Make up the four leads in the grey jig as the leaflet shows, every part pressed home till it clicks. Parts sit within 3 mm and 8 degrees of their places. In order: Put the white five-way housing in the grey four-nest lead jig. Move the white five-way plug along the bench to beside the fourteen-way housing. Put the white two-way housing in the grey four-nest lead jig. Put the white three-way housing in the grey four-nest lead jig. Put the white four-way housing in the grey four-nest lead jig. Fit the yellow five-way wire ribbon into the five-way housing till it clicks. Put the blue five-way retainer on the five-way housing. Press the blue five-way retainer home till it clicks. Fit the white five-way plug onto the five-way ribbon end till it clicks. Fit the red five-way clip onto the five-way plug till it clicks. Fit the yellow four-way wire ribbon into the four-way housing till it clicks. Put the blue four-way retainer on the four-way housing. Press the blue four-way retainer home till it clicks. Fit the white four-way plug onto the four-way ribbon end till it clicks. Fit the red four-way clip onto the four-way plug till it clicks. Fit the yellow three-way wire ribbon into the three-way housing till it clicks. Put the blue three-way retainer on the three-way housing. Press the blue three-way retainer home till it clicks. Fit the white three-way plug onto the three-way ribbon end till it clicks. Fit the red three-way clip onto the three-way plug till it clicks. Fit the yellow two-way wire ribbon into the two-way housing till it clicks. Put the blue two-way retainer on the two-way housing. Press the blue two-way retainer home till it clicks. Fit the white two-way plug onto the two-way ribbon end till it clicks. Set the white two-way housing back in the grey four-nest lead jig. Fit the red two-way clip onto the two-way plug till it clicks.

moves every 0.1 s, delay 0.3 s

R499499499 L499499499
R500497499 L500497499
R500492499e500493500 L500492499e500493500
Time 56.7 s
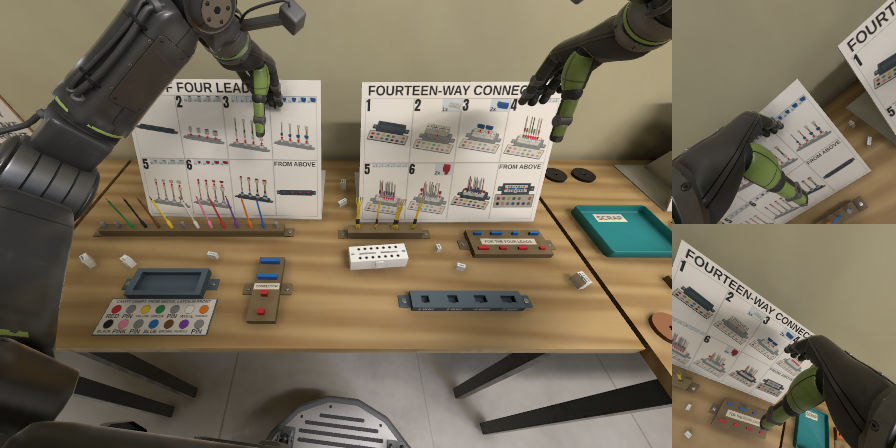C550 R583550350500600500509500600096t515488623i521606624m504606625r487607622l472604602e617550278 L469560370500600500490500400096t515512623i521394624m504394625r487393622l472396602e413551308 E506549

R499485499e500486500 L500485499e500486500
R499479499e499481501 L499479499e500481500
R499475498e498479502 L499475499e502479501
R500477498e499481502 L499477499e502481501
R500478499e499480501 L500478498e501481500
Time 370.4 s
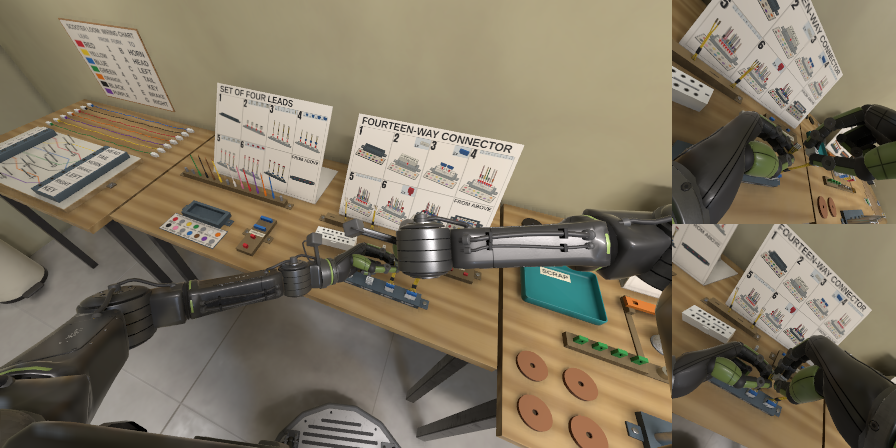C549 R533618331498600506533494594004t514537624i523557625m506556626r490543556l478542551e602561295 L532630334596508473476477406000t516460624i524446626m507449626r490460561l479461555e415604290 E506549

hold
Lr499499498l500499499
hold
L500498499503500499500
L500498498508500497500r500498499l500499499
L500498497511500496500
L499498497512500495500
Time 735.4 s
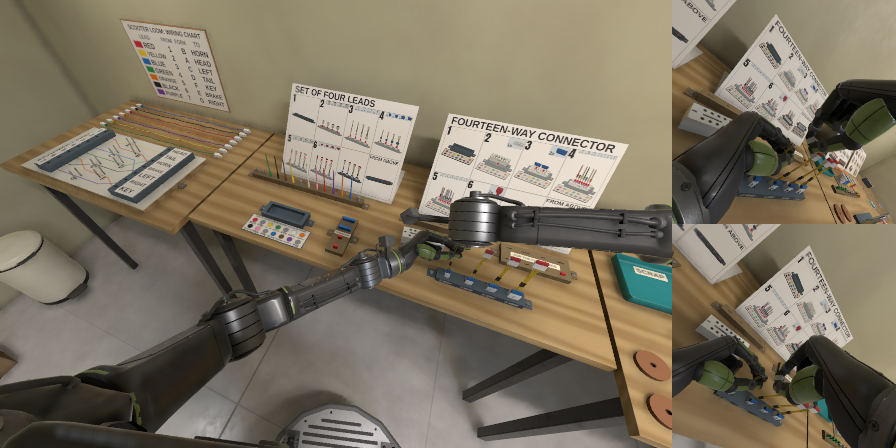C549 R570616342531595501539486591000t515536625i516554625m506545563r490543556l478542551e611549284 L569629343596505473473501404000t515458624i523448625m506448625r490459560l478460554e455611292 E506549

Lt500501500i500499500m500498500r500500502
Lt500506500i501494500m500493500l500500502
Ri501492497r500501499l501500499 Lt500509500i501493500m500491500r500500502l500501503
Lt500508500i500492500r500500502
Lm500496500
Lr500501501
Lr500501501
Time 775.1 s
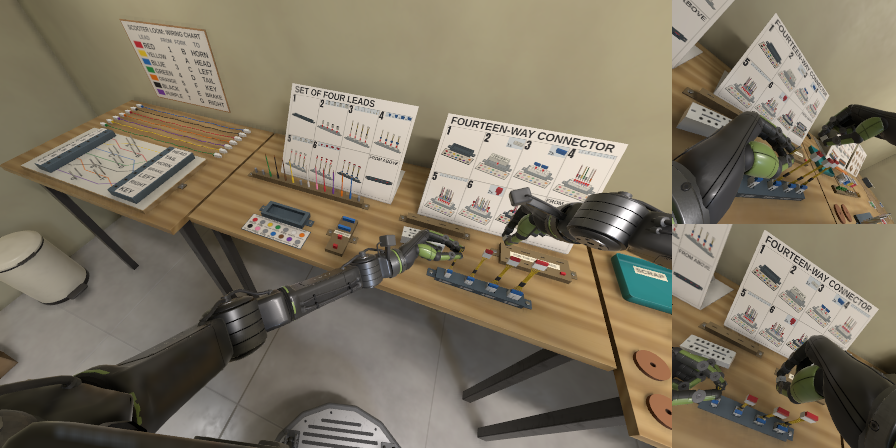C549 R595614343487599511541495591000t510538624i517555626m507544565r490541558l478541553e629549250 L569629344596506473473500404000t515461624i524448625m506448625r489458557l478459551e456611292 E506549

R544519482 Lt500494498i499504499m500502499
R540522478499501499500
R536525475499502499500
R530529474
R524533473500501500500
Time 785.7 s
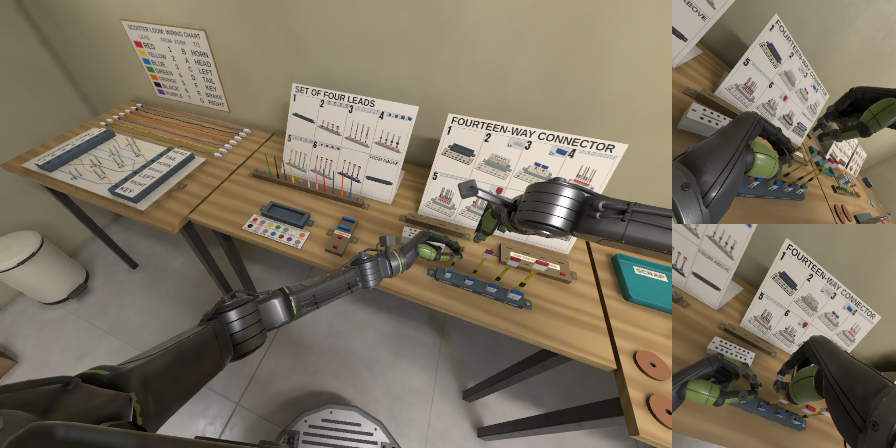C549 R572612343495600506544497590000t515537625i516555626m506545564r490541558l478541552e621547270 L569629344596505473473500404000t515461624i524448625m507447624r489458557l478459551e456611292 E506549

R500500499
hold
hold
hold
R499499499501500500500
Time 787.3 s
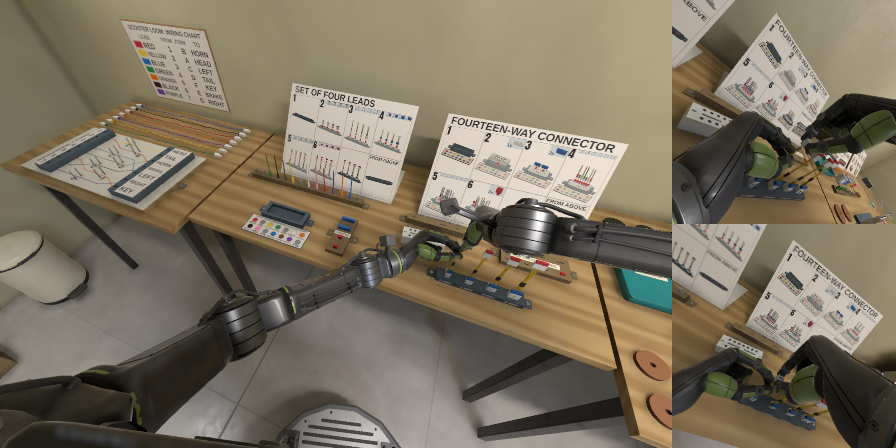C549 R570617342496599512543491590000t515537625i516555626m506545564r490541558l478541552e622550270 L569629344596505473473500404000t515461624i524448625m507447624r489458557l478459551e456611292 E506549

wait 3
R499500499t502510497i502491497r500501499l500500499
R499501499i502490497m500500499
R499501499r500501499
R499501499r500501499l500501499
R499501499
R499501499
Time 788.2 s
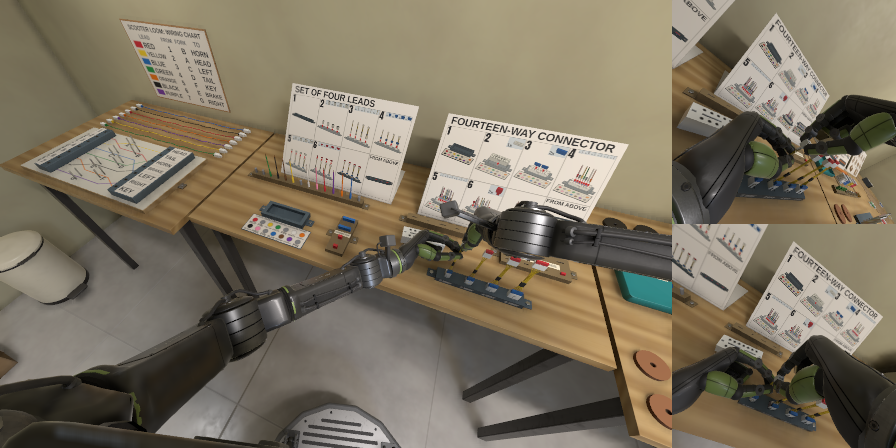C549 R570618342496599512543491590000t515537625i517555626m506545564r490542557l478541552e622551269 L569629344596505473473500404000t515461624i524448625m507447624r489458557l478459551e456611292 E506549

hold
Lm499502500
hold
hold
hold
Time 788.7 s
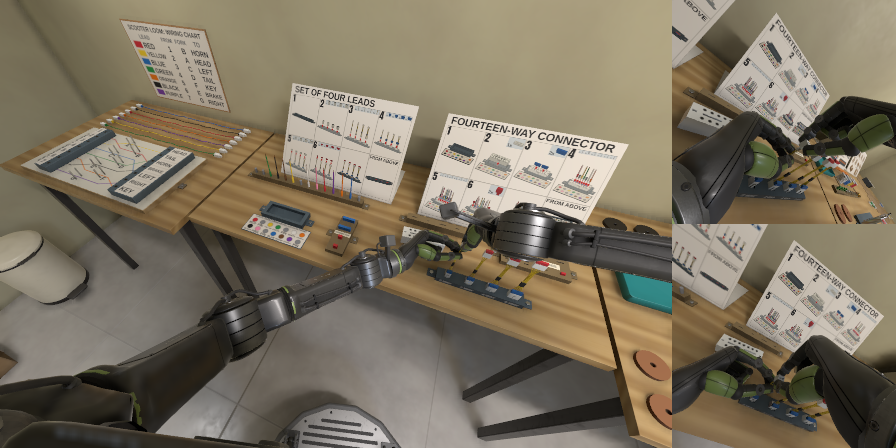C549 R570618342496599512543491590000t515537625i517555626m507545563r490543556l478542551e622551269 L569629344596506473473500404000t515461624i524448625m506447624r489458557l478459551e456611292 E506549

hold
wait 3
R498499499499500497500
R497498499498500495500
R497498500498500495500
R498499500499500495500
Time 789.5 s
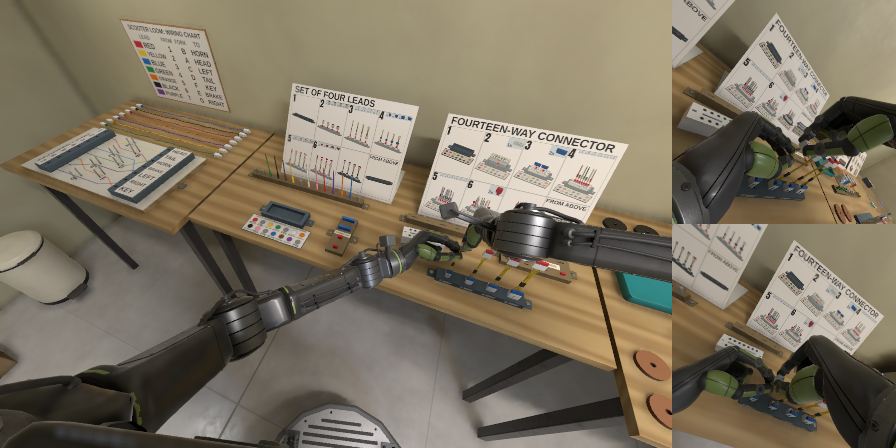C549 R570618342496599512543491590000t515537625i517555626m507545563r490543556l478542551e622551269 L569629344596506473473500404000t515461624i524448625m506447625r489458557l478459551e456611292 E506549

R498500499499500496500
R499500499
hold
hold
Lm500503498
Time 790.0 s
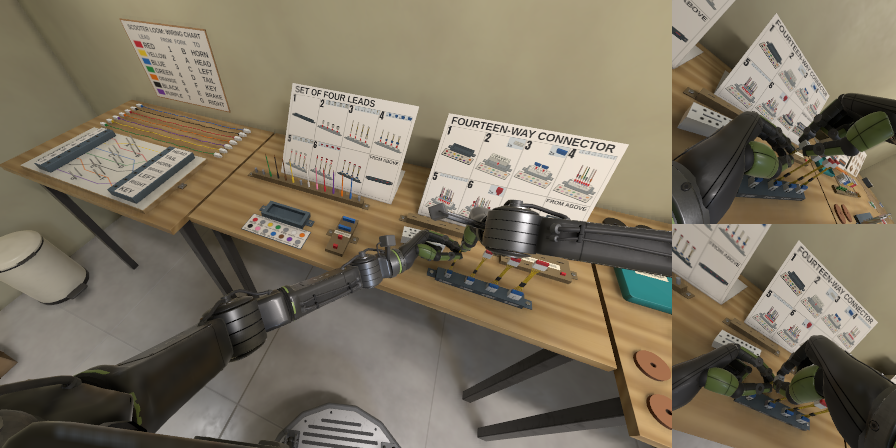C549 R570618342504599509542490590000t515537625i517555626m507545563r490543556l478542551e619550273 L569629344596505473473500404000t515461624i524449625m506447626r489458557l478459551e456611292 E506549

hold
hold
hold
L499498498
hold
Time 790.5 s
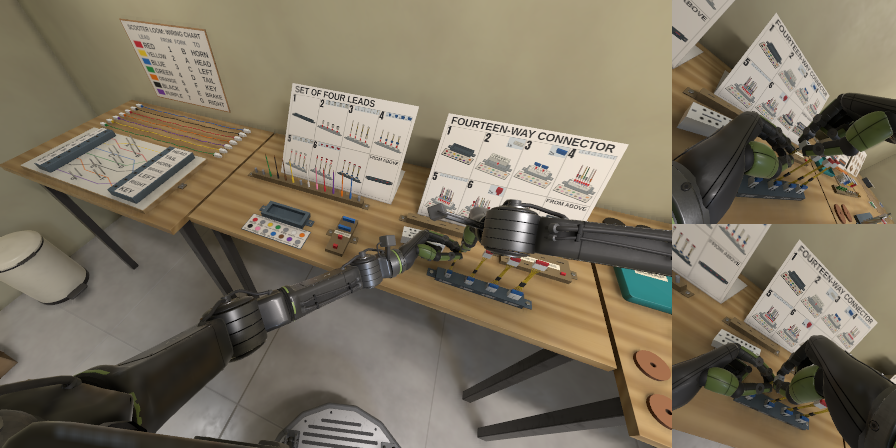C549 R570618342504599509542490590000t515537625i517555626m507545563r490543556l478542551e619550274 L569629344596506473473500404000t515461624i524448625m506447625r489458557l478459551e456611292 E506549

hold
hold
R499500499t503512496i501489496m500500499
R499501499i501488496
R499501499
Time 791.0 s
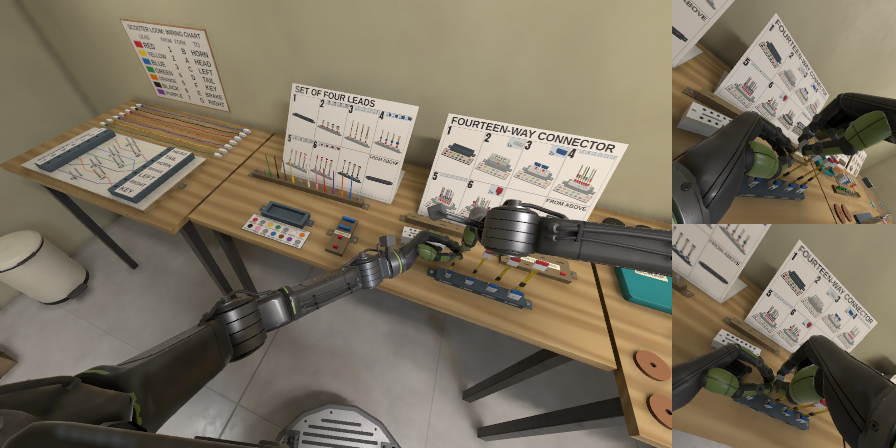C549 R570618342504599509542490590000t515537625i517555626m507545563r490543556l478542551e619550274 L569629343596505473473500404000t515461624i524448625m506447625r489458557l478459551e456611292 E506549

R499501499e499497500
R499501499i502487495
Rt501511496
R499500499500500500500
hold
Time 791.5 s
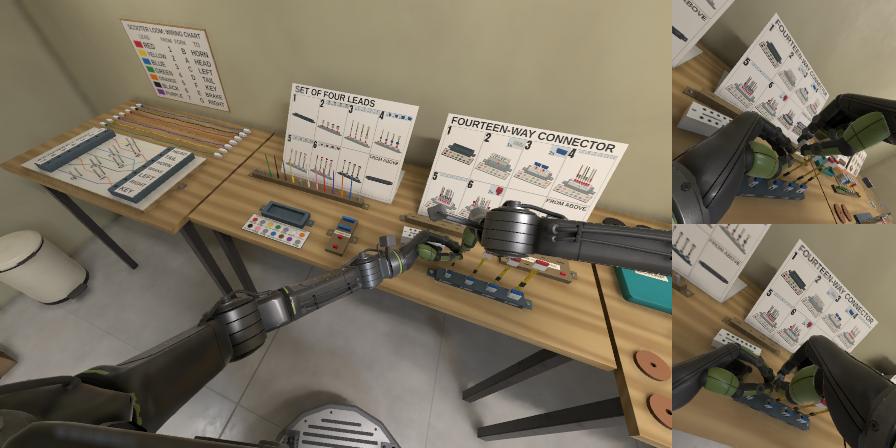C549 R570619342504599509542490590000t516538624i516555626m507545562r490543556l478542551e619550274 L569629343596506473473500404000t515461624i524448625m506447625r489458557l478459551e456611292 E506549

hold
R499501499t501514495i502487495
Rt502515494i503485494
R500501499500500501500
R500501498501500502500t502515495
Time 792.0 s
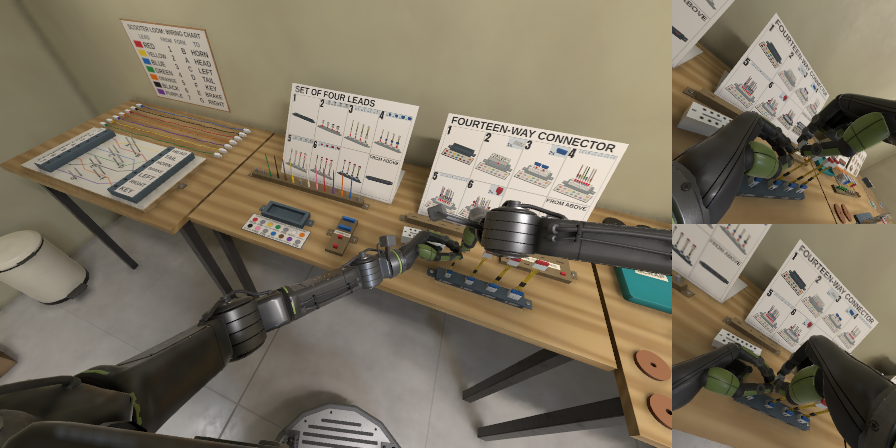C549 R570619342504599509542490590000t516537624i516555626m507545562r490543556l478542551e619550274 L569629343596506473473500404000t515461624i524448625m506447625r489458557l478459551e456611292 E506549

R500501498i502484494
hold
R499501499
hold
Rt502517494i503481492
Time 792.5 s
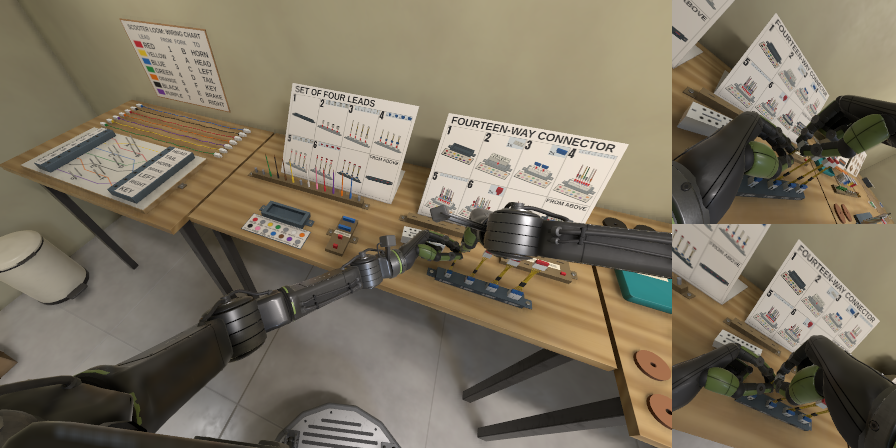C549 R570619342502599510542490590000t516538624i517555626m507545562r490543556l478542551e620550273 L569629343596506473473500404000t515461624i524448625m506447625r489458557l478459551e456611292 E506549

R499502498500500501500t502519493i503480491
Ri503479491
R500503498500500502500
R500503498501500502500
hold
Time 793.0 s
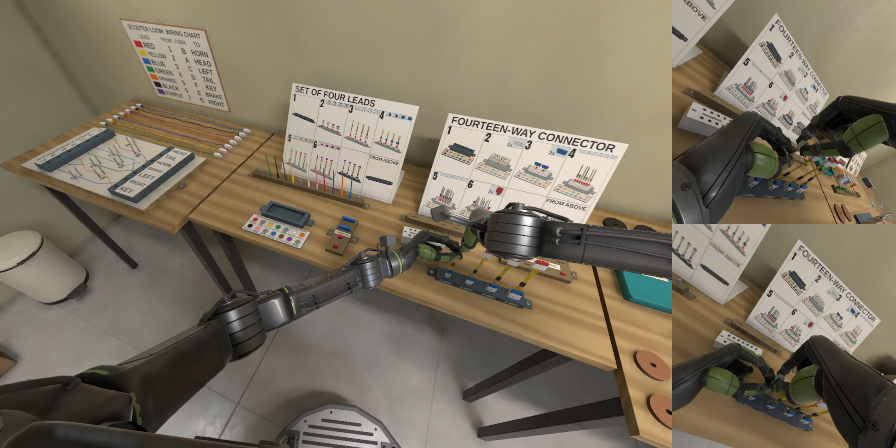C549 R570619342502599510542490590000t516538624i517555626m507545562r490543556l478542551e620550273 L569629344596505473473500404000t515461624i524448625m506447625r489458557l478459551e456611292 E506549

hold
hold
R499503498499501501500t503522491i502476489
R500504498500502501500t504523490i503475488
R500505498500503501500
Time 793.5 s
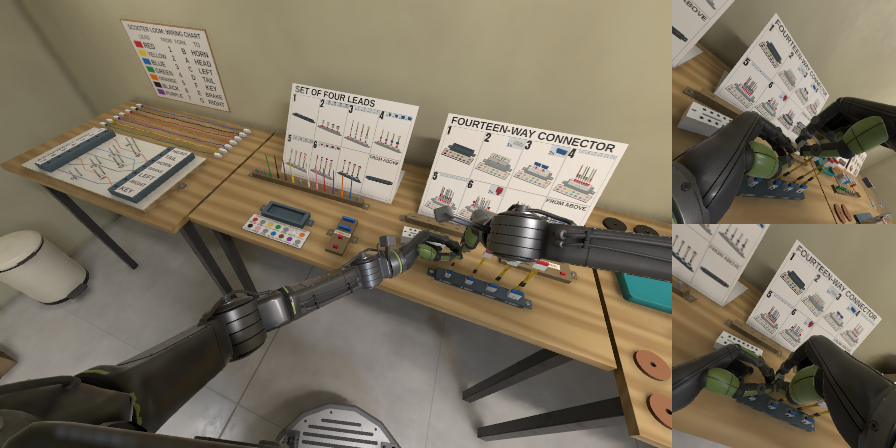C549 R570619342500599512542490590000t515538624i518555626m507545562r490543556l478542551e621551271 L569629344596505473473500404000t515461624i524448625m506447625r489458557l478459551e456611292 E506549

hold
R499504498500501500500 L498499499
R500504498500501500500
hold
hold
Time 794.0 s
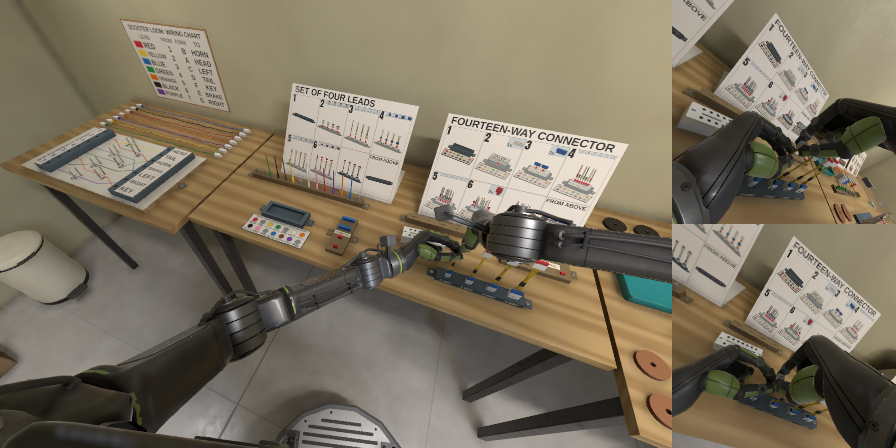C549 R570620342498599512545490589000t515538624i516555626m507545562r490543556l478542551e621551272 L569629343596505473473500404000t515461624i524448625m506447625r489458557l478459551e456611292 E506549

R500504498500500502500t504524489i505474487
R500505497501500504500t505526488i506472486
R501506497502500505500
R501506497501500505500t504526488
R500506497500500503500
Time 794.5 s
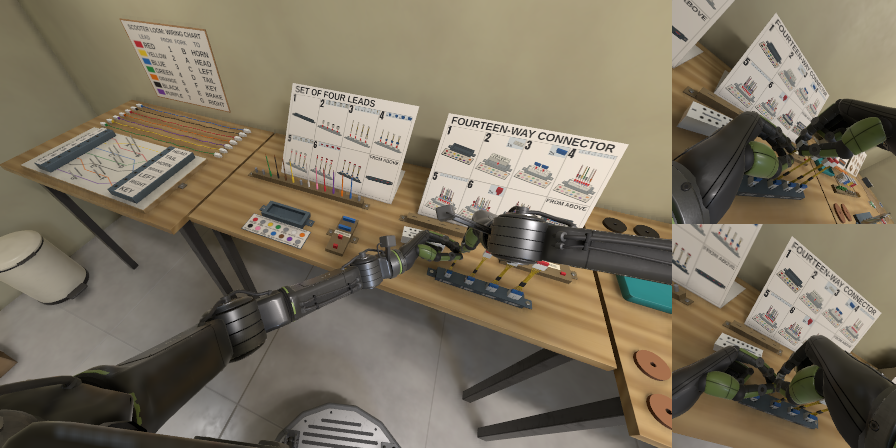C549 R570620342496599513546490588000t515539624i516555626m507545562r490543556l478542551e621551271 L569629343596505473473500404000t515461624i524448625m506447625r489458557l478459551e456611292 E506549

hold
Lt503493497
hold
hold
hold
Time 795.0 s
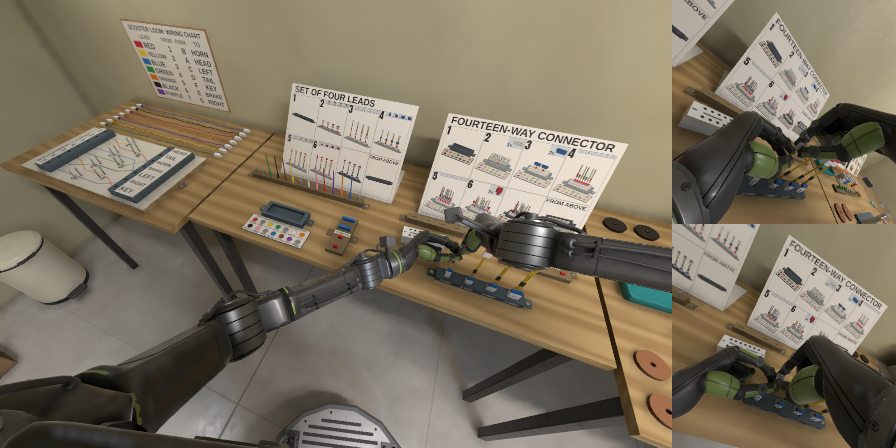C549 R570621341490598515546491588000t516539624i516555626m507545562r490543556l478542551e623553268 L569629344596506473473500404000t514461624i524448625m506447625r489458557l478459551e456611292 E506549

hold
Rt503521491i505476489
R499500500t503517493i504480491
R498500500498501495500t502514495i503483493
R497499500496501489500t502513496i503485494
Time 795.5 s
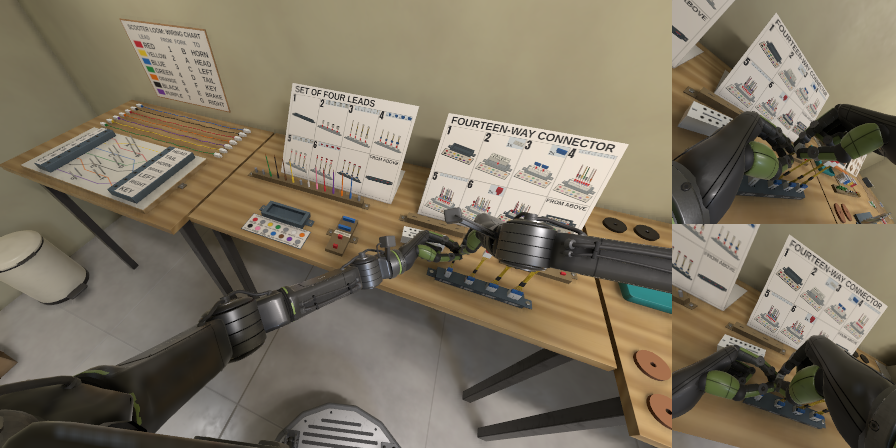C549 R570621341490598515546491588000t516538624i516555626m507545562r490543556l478542551e623553268 L569629343596506473473500404000t515461624i524448625m506447625r489458557l478459551e456611292 E506549

R497499500495500487500t501512496i502487495
R497499500495500487500t501511497i502488496
R497500499495500488500t501510497i502489496e486495521
R497500499495500489500i502489496
R498500499497500493500 L499498499
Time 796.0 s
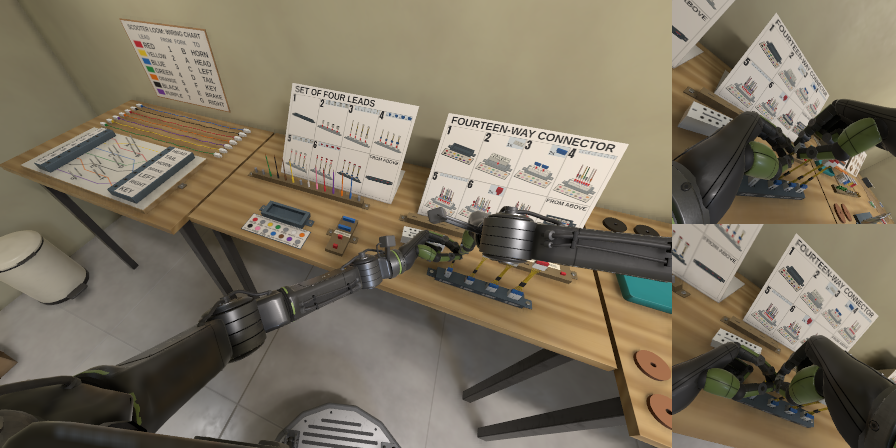C549 R570621341505599510545489589000t516537624i516555626m507545562r490543556l478542551e619552274 L569629343596505473473500404000t515461624i524448625m506447625r489458557l478459551e456611292 E506549

Rt501509497i501489496
Ri501490496
hold
hold
Ri502490497
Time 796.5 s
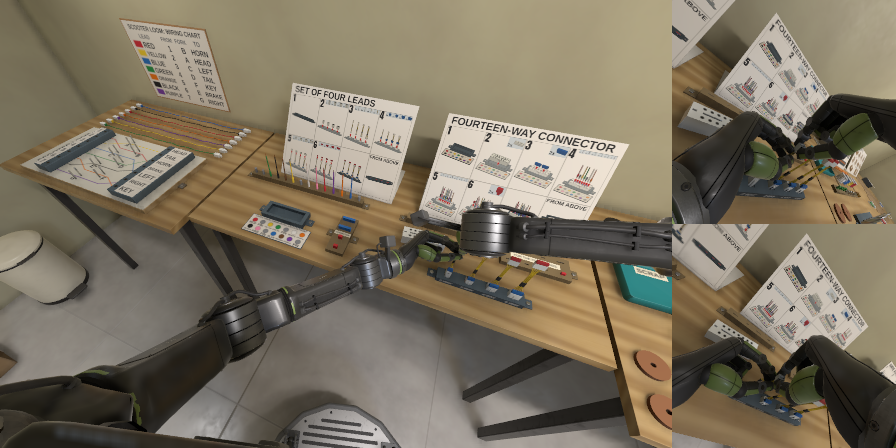C549 R570621341517598505544488589000t516537624i516555626m507545562r490543556l478542551e614550280 L569629343596505473473500404000t515461624i524448625m506447625r489458557l478459551e456611292 E506549

hold
Rt501508498
hold
hold
R500499499501500503500
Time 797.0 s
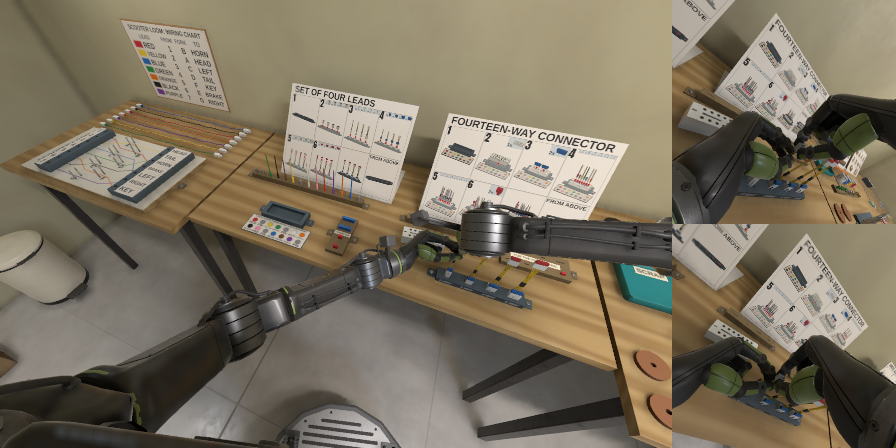C549 R570621341517598505544488589000t516537624i517555626m507545562r490543556l478542551e614550281 L569629343596505473473500404000t515461624i524448625m506447625r489458557l478459551e456611292 E506549

R500498499502500505500
R501497499503500507500
R501496498504500508500
R501496498503500508500
R500495499503500507500
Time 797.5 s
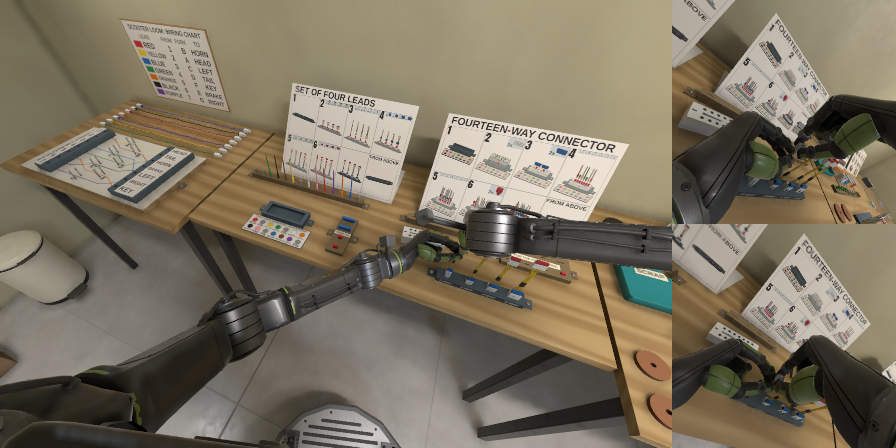C549 R570621341512599506544489589000t516537624i517555626m507545562r490543556l478542551e616550279 L569629343596505473473500404000t515461624i524448625m506447625r489458557l478459551e456611292 E506549

R500493499502500505500 Lt501493499i498505498m500503498
R499491499502500504500
R499491499
R499493499500500501500
hold
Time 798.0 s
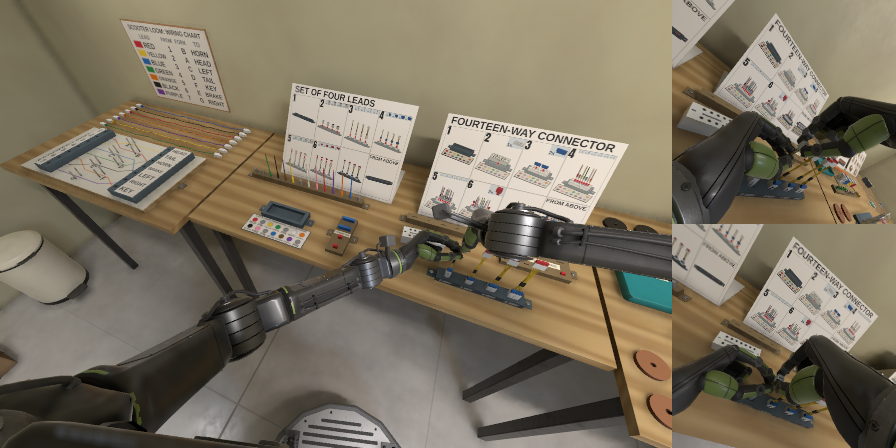C549 R570618341500599511545490589000t516536625i517555626m507545562r490543556l478542551e620551272 L569628343596505473473500404000t516461624i523448625m506448624r489458557l478459551e455611292 E506549

hold
R499498499
hold
Lt500493497
R500498499
hold
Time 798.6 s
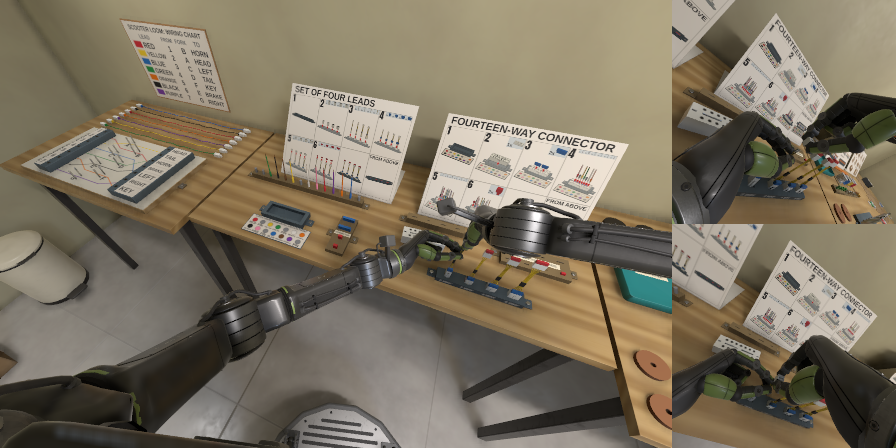C549 R570616341498599512546490588000t516536625i517555626m507545562r490543556l478542551e621550271 L569629343596505473473500404000t516461625i523448625m506448624r489458557l478459551e456611292 E506549

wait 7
R499499499
R499500499 Lt499493498i500504498m500502499
hold
hold
hold
hold
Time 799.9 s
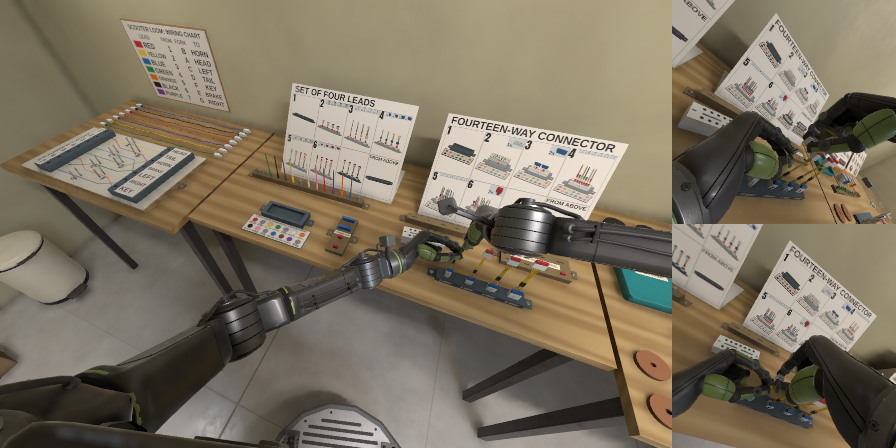C549 R571616341498599512546490588000t516536625i517555626m507545562r490543556l478542551e621550270 L569629343596505473473500404000t515461624i523448625m506448624r489458557l478459551e456611292 E506549

L498499497t501495499i499503499m500502500l500500501
L498499495t501496499m500501500r500500501
L497498495t501497499i499502500r500501502l501501502
L497498495i499501500r500501503l501501502
Ll501501502
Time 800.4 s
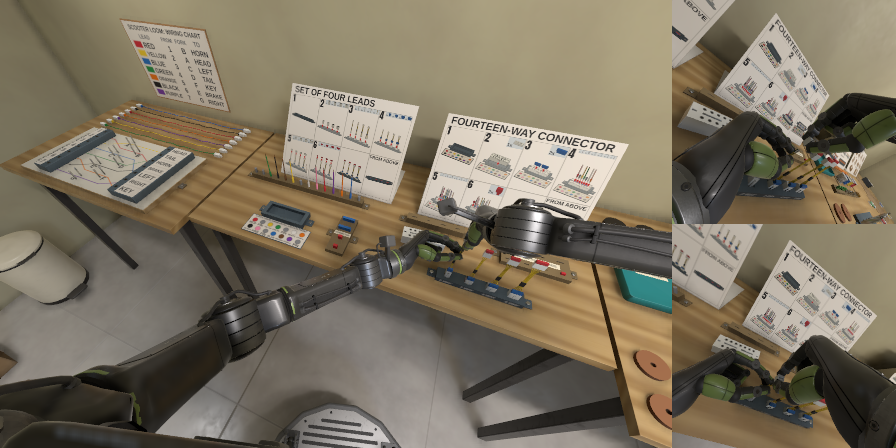C549 R571616341498599512546490588000t516536625i517555626m507545562r490543556l478542551e621550270 L569629343596505473473500404000t514461624i524448625m506447625r489458557l478458551e455611292 E506549

Lt501497499r500500502l501501502
Lr500500502
Ll500500502
Lt500498500i500501500m500501500l500500501
Lt500499500i500501500l500500499
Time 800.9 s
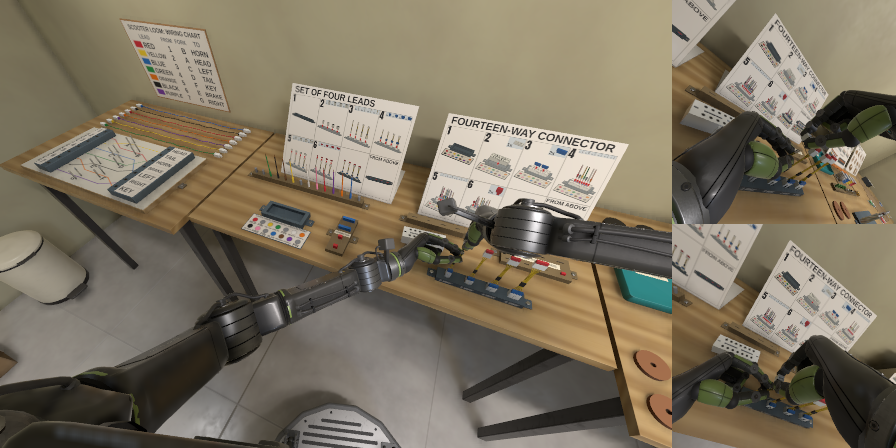C549 R571616341498599512546490588000t516536625i517555626m507545562r490543556l478542551e621550270 L568629341596506473473500404000t515461624i523448625m506447625r490459560l479460555e454612291 E506549

Lt500501500i500499500m500499500r500500499
Lt500503500i500497500m500497500
Lt500505500i500493501m500494500
Lt500515500i499488500m500484500r500500502l500500502
Lt500512500i500486500r500501503
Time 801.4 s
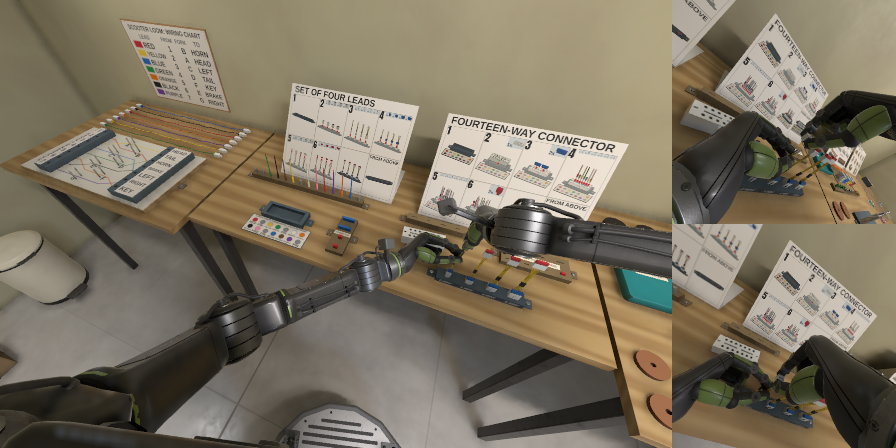C549 R571616341498599512546490588000t516536625i517555626m507545562r490543556l478542551e621550270 L568629342596505473473500404001t515463625i523447625m506446625r490459561l478460555e454612291 E506549

Lr500502503
Li501494500r500501503l501500502
hold
hold
Lr500500501l500500502
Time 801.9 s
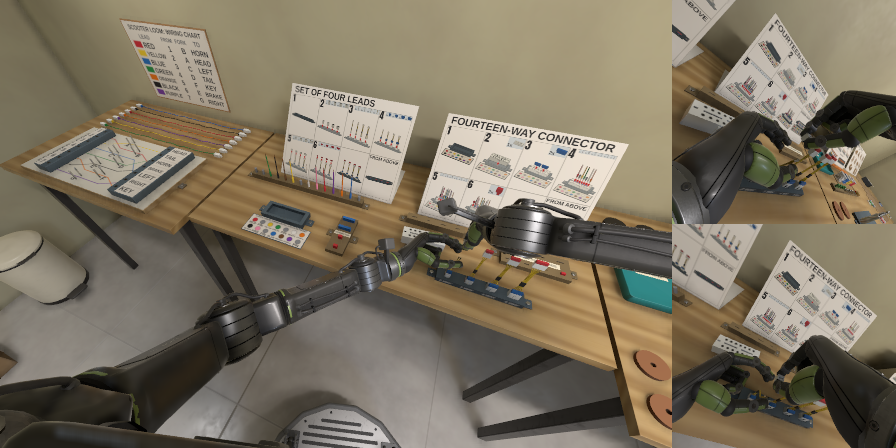C549 R571616341498599512546490588000t516536625i517555626m507545562r490543556l478542551e621550270 L569629342596505473473500404031t515476625i523431626m506430625r490460564l478460557e454612291 E506549

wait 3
L499505499
L499511499
L499512499
L498510500
L499505499
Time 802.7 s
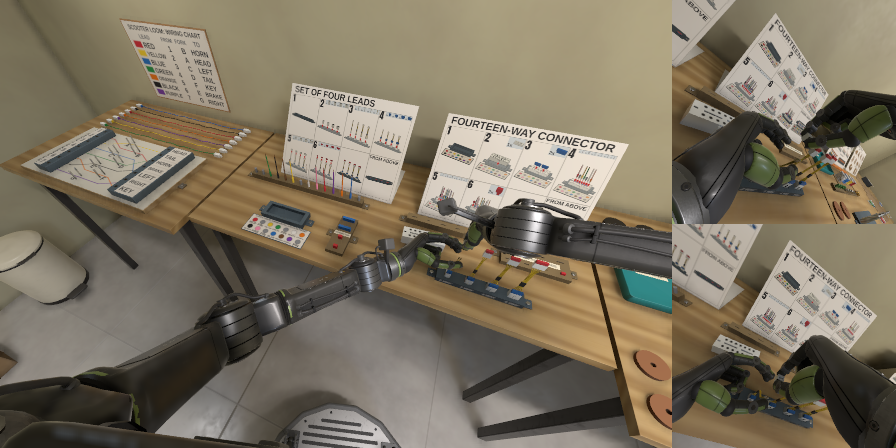C549 R571616341498599512546490588000t516536625i517555626m507545562r490543556l478542551e621550270 L569630341596505473473500404032t515477625i524430626m506430625r490460566l478461560e455613290 E506549

L499501499
hold
hold
hold
hold
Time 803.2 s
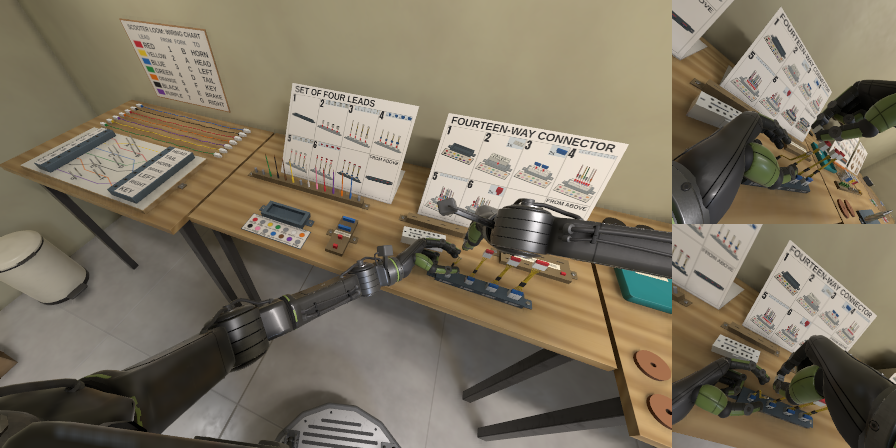C549 R571616341498599512546490588000t516536625i517555626m507545562r490543556l478542551e621550270 L568634342596505473473500404032t515477625i524430626m506430625r490460566l478461560e457613289 E506549

hold
Lt500494500i500506500m500505500
hold
Lt500494500i500506500m500505500
Lt500495500i500506500m500505500
Lt500495500i500506500m500505500
Lt500495500i500506500m500505500
Lt500495500i500507500m500505500
Lt500494500i500507500m500506500
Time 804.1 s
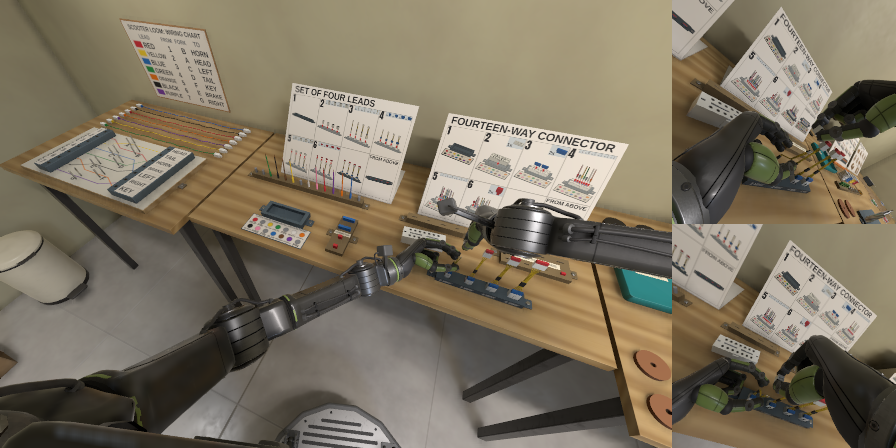C549 R571616341498599512546490588000t516536625i517555626m507545562r490543556l478542551e621550270 L568634342596506473473500404018t515470625i524437626m506436625r490460566l478461560e457613289 E506549

Lt500494500i500506500m500506500
Lt500494499i500504499m500500499
Lt500497499i500503499m500502499
Lt501494497i499504498m500503498r500500499l501500499
Lt501490497i498506498m499506498r500500497l501500497
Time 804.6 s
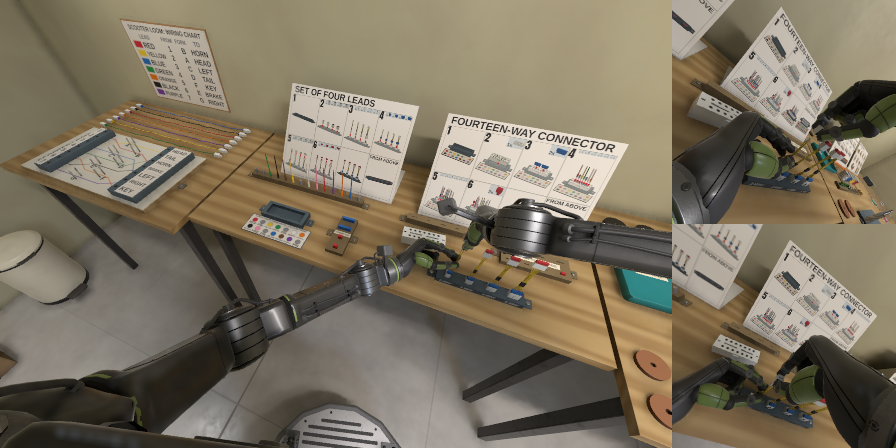C549 R571616341498599512546490588000t516536625i517555626m507545562r490543556l478542551e621550270 L568634342596506473473500404002t515462625i524447626m506443626r490460566l478461560e457613289 E506549

Lt501490497
Lr500500497l501500497
Lr500500497l501500498
Lm500504498l500500498
L499498500r500500497l500500498
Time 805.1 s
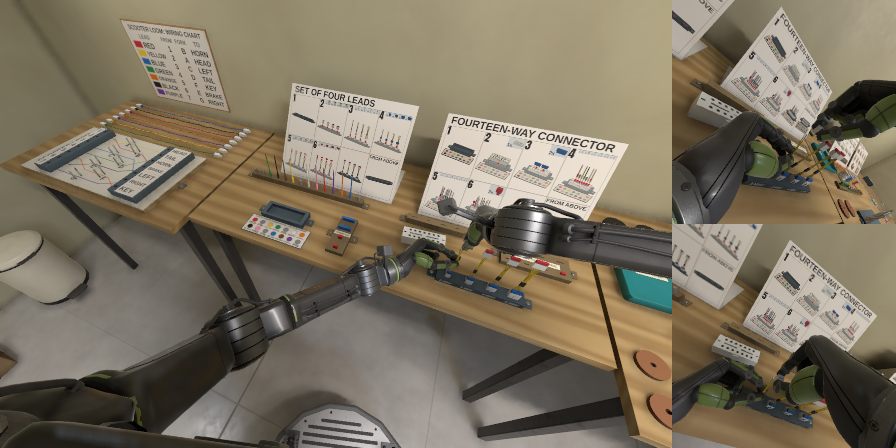C549 R571616341498599512546490588000t516536625i517555626m507545562r490543556l478542551e621550270 L568634342596505473473500404000t515460624i524449626m506445625r490460564l479460557e457613289 E506549

L500498501
L500499501500499501500r500499497l500499498e501496504
L500499501e501496505
L499498502e502496504
L500498502r500499498l500499498e503497503
Le503497503
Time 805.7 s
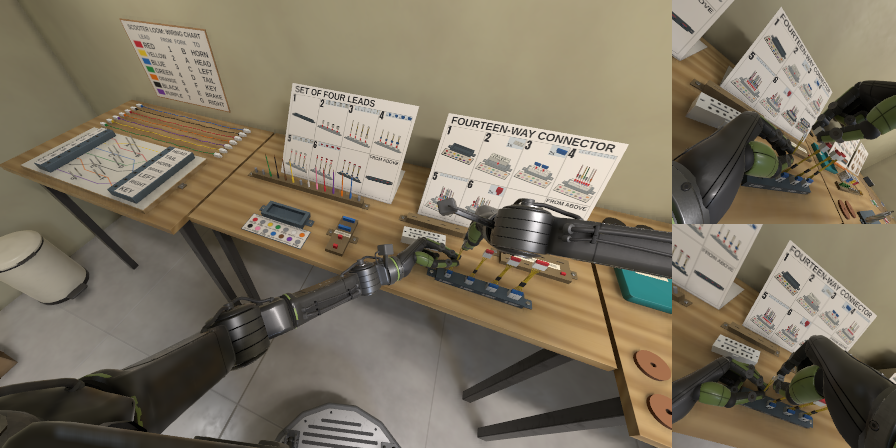C549 R571616341498599512546490588000t516536625i517555626m507545562r490543556l478542551e621550270 L569634342596506473473500404000t514460624i524449626m506445625r490460559l479460553e457612290 E506549

hold
Lr500498499
hold
hold
Rt501510497i501491497
